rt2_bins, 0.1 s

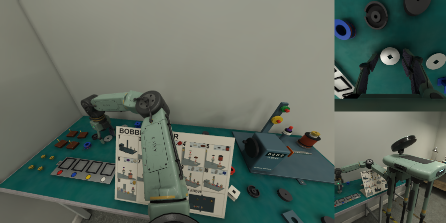R 657 443 20, 0 0 -100, 95 -32 0, 62. Base. Camera 243 12 553, 80 11 -58, 14 -99 0

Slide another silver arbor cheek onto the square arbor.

0 128 128 128 128 128 128 123 128 128 128
